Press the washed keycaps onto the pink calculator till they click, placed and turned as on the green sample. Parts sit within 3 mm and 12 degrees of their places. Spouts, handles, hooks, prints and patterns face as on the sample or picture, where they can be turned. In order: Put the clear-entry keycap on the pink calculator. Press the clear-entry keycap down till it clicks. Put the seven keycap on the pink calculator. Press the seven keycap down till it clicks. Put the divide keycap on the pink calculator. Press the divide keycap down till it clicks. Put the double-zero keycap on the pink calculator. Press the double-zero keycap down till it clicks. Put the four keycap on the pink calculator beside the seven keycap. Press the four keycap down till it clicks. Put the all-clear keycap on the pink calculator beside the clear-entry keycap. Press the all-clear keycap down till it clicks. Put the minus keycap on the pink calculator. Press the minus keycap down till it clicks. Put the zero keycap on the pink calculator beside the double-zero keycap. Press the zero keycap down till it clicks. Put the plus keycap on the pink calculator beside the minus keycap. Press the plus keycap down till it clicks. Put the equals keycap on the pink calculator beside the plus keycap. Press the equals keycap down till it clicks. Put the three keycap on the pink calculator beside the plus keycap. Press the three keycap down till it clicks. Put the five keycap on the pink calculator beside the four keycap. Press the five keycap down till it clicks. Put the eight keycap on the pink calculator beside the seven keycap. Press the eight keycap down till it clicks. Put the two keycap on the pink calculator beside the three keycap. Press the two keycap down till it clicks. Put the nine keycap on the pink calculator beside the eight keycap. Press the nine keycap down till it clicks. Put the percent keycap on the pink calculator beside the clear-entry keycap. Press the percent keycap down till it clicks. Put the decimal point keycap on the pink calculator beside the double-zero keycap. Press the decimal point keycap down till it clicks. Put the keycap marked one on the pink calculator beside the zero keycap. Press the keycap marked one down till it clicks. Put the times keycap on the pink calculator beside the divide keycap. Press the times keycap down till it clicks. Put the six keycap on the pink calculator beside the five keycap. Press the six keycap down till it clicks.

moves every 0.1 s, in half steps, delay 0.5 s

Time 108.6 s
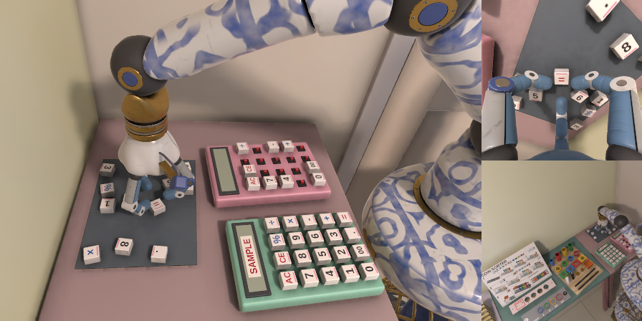C541 R475620354500600500401500487031t500476633i520512633m479512632e547522345

Rt500504500i498499500m502499500
Rt500506500i496497500m504498500
Rm504498500
Rt500504500i496497500m504498500
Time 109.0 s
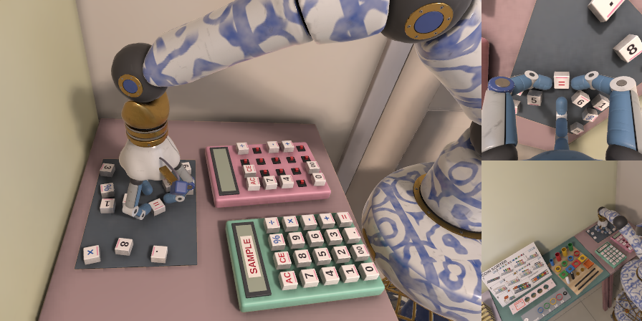C541 R475622354500600500401500487031t500476633i520512633m479512632e547523344

Rt500500499i499499499m501500500
Rt500501498i497498498m501499499
R500500500
Rt500503499i497497498m502499499
